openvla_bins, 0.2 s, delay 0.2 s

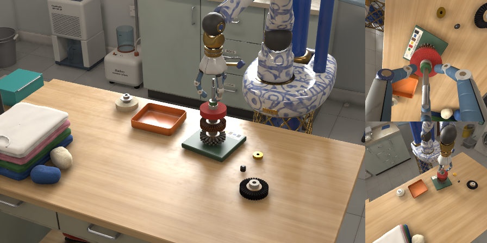R 103 -92 1884, 2 85 52, -61 42 -67, 41, tips 0 -30 146, 24 14 146, -25 14 146. Base. Camera 1105, -2 -86 -52

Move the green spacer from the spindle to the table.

128 131 130 128 128 128 46 128 132 129 125 126 130 131 126 129 128 128 128
